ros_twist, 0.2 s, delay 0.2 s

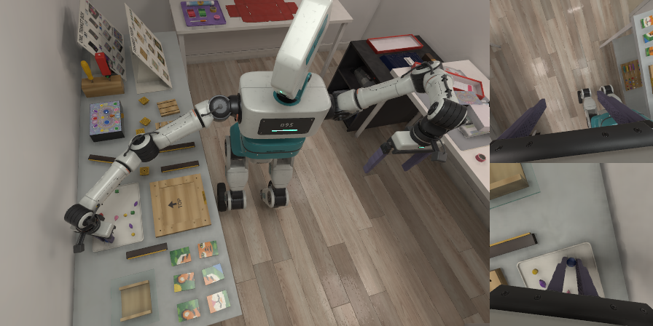R 413 -699 17, 0 0 -100, -28 -96 0, 23. L 379 276 425, 0 0 -100, 0 -100 0, 128. Base. Camera 748 -304 1121, -50 15 -85, 11 99 10

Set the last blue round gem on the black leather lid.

right_twist: {linear: {x: -0.087, y: -0.010, z: 0.188}, angular: {x: -0.01, y: 0.00, z: 0.04}}
right_gripper: {position: 0.019}
left_twist: {linear: {x: 0.000, y: 0.000, z: 0.000}, angular: {x: 0.00, y: 0.00, z: 0.00}}
left_gripper: {position: 0.128}
cmd_vel: {linear: {x: 0.000, y: 0.000}, angular: {z: 0.00}}
